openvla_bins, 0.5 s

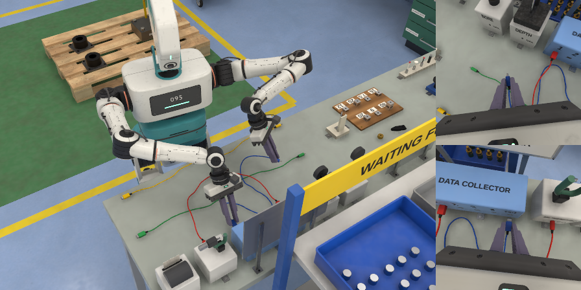R 52 271 1638, 24 89 39, -85 39 -36, 17. L 224 51 1792, 40 75 53, -39 66 -64, 12. Base. Camera 1412, -1 -70 -71

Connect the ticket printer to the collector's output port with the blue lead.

134 135 121 128 128 128 0 128 128 128 128 128 128 0 128 128 128
